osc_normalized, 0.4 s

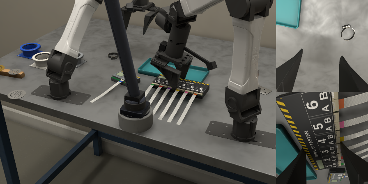R 220 -61 38, 3 23 -97, -100 8 -1, 70. L 419 185 114, -4 4 -100, 2 100 4, 75. Camera -841 -388 647, 79 35 -50, 40 -92 -2

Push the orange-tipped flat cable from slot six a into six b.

[0.022, 0.068, -0.057, 0.001, 0.005, -0.058, -0.59, 0.000, 0.000, 0.000, 0.000, 0.000, 0.000, -1.00]
